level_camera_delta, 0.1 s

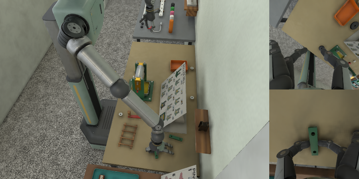R 78 1276 496, 0 100 -1, 100 0 6, 19, tips 0 -19 129, 23 102 130, 0 17 130, -23 102 130. L 72 953 1362, 0 100 -1, 50 0 -87, 38, tips 0 29 145, 23 -100 131, 0 -27 147, -23 -103 129. Base. Camera 1277, -4 78 62, 100 5 0

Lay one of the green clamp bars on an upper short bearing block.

R500500500500500500482t500505496i500494505m500491494r500494505 L500500500500500500499t500500500i500497497m500500500r500499500 B500500500
